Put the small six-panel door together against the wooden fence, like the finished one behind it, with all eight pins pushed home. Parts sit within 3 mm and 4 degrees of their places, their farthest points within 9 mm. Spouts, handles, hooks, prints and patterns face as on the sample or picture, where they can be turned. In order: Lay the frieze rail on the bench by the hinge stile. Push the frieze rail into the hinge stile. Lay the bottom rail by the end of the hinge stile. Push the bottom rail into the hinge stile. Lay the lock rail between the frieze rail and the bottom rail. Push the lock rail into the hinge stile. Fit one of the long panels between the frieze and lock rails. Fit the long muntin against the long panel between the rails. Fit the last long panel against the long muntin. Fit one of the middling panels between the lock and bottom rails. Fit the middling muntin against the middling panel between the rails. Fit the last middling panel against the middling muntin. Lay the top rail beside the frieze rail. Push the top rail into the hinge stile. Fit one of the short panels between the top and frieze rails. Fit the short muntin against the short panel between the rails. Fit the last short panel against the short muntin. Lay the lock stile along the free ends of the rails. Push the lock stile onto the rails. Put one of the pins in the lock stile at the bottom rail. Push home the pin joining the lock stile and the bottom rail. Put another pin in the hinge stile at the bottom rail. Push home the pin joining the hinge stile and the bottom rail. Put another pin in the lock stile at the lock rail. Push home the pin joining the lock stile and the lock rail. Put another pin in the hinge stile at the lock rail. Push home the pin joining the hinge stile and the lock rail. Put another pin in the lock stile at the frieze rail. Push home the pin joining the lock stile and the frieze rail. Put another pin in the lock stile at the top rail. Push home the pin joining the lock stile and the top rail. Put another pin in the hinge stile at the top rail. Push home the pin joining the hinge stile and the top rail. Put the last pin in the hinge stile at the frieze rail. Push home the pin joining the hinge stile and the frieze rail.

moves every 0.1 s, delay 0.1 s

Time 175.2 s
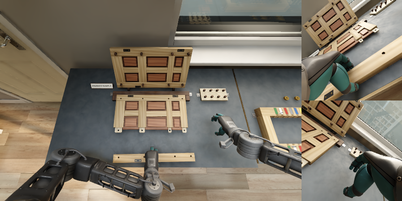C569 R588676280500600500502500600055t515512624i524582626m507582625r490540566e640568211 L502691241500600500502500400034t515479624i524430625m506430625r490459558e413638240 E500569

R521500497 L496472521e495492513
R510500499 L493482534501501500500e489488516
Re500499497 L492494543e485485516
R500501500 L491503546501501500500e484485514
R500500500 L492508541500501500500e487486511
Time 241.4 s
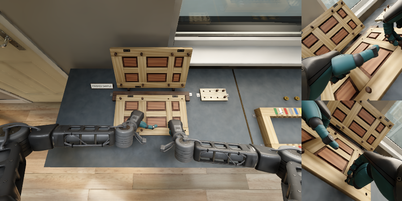C569 R526683278500600500501500600003t516538624i524559626m506552625r490543556e615617238 L483682289500600500470500405000t609459566i520458564m505459564r490462558e387608258 E500569

hold
R500502499t501504499i499495499
R500500500t501500500i500500501m500500501
Rt500498500i500502500m500502500
Rt500496500i500504499m500504500
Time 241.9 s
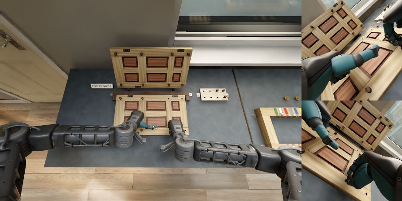C569 R526683278500600500501500600005t516537624i524561626m506552625r490543556e615617238 L483682289500600500470500405000t609459566i520458564m505459564r490462558e387608258 E500569

Rt500490500i500509499m500515500r500499502
R500498500t500491500m500517500r500498506
R503489503i500503500m500512501r500497507
R508480507m500503501r500498506 L502500500
R522484518m500498501r500499504 L513500497500501500500
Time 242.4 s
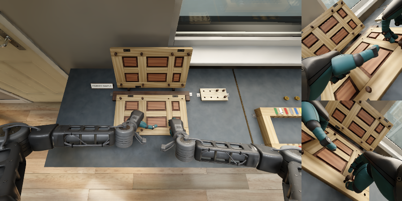C569 R527680279500600500501500600027t516527624i524569625m506570625r490540562e616616238 L483682289500600500470500405000t609459566i520458564m505459564r490462558e387608258 E500569

R535493528i500499500 L526500494500502500500
R544499533r500500502 L541500490500503500500e532514515
R544500535 L549501488500503500500e541516517
R544500536 L552500487500504500500e546517515
R544499535 L553501486500504500500e548516511
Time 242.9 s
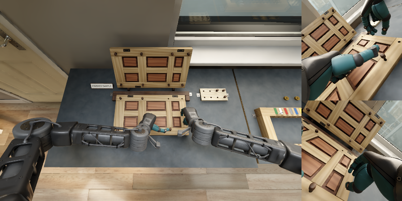C569 R547677294500600500501500600026t516526624i524567625m506567625r490540566e626603235 L501682285500600500466500406000t609459566i520458564m505459564r490462558e400614264 E500569

R544500535 L551500487500504500500e546514508
R544500535 L546500488500504500500e542511505
R543500535 L535500491500503500500e532507503
R543500535 L524500494500502500500
R543500535 L512500497
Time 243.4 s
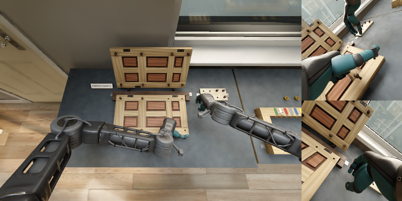C569 R571677313500600500501500600026t516526624i524567625m506567625r490540566e632593232 L524682278500600500460500408000t609459566i520458564m505459564r490462558e423621267 E500569

R543500535
R543500536
R543500536
R543500535e497496511
R541502533e495497515
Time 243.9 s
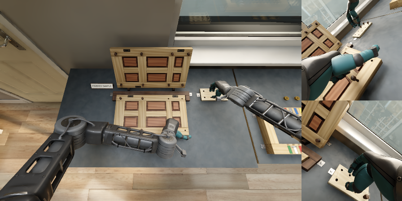C569 R594677332500600500501500600026t516526624i524567625m506567625r490540566e632590234 L526682278500600500459500409000t609459566i520458564m505459564r490462558e426621267 E500569

R531512525 L500500500
R519523515
R508526506
R502521501
R500511500
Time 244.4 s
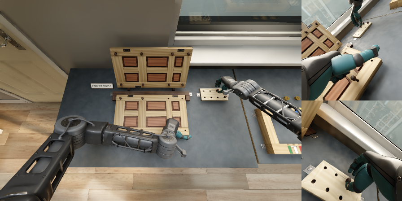C569 R606685341500600500501500600026t516526624i524567625m506567625r490540566e629592241 L526682278500600500459500409000t609459566i520458564m505459564r490462558e426621267 E500569

hold
hold
hold
Rt499503500i500496500m500495500 L499506491
L499512484
R500501499t500503500i500495500m500495500 L499516485
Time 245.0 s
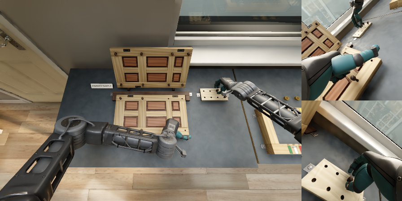C569 R606687341500600500501500600025t515527624i524566625m506566625r490540566e628594241 L526682276500600500459500409000t609459566i520458564m505459564r490462558e425622267 E500569

Rt500503500i500495500m500495500 L500515492
Rt500503500i500495500m500495500 L500512496
Rt500503501i500495500m500495500 L500510497e501501499
Rt500503501i500495500m500495500 L499511496
Rt500504500i500495500m500494500 L498514497m501501501
